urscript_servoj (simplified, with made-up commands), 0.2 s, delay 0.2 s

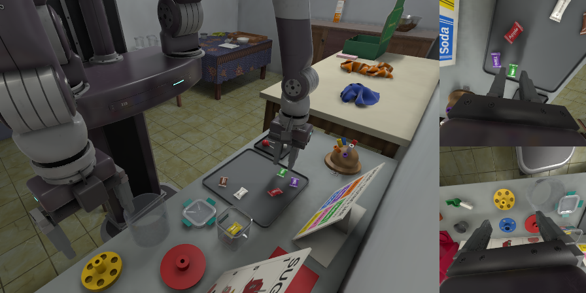R joints 20 13 34 122 0 12 -20, 308 -280 141, 0 0 -100, 0 100 0, 94. L joints -4 42 28 92 1 18 96, 449 157 55, 1 -1 -100, -100 -5 -1, 30. Torso joints 618. Base. Camera 608 -345 468, -49 64 -59, 80 60 0
right: servoj([0.3546, 0.2279, 0.5876, 2.1231, 0.0025, 0.2035, -0.3571])
right: rq_move(0)
left: servoj([-0.0778, 0.7366, 0.4801, 1.5977, 0.0261, 0.3180, 1.6786])
left: rq_move(173)
set_torso([0.618])
set_base([0.000, 0.000, 0.0000])

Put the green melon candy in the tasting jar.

right: servoj([0.3540, 0.2275, 0.5877, 2.1235, -0.0011, 0.2031, -0.3532])
left: servoj([-0.0562, 0.7788, 0.4864, 1.5689, 0.0058, 0.3029, 1.6915])
set_base([0.000, 0.000, 0.0003])
